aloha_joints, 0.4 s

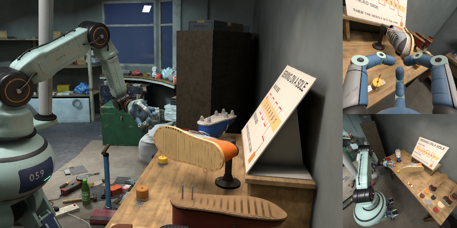R joints -73 54 101 -79 97 -105, 323 363 202, 87 -49 -9, -50 -86 -11, 17, tips 0 -18 133, 14 8 133, -14 8 133. Torso joints 278. Base. Camera 875 -725 505, -38 89 -23, 92 39 0
[-1.278, 0.948, 1.756, -1.381, 1.685, -1.825, 0.12, 0.000, -0.018, 0.133, 0.014, 0.008, 0.133, -0.014, 0.008, 0.133, 0.278, 0.000, 0.000, 0.000]

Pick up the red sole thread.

[-1.223, 1.111, 1.711, -1.544, 1.704, -1.850, 0.11, 0.000, -0.016, 0.132, 0.014, 0.008, 0.132, -0.014, 0.008, 0.132, 0.278, 0.000, 0.000, 0.000]
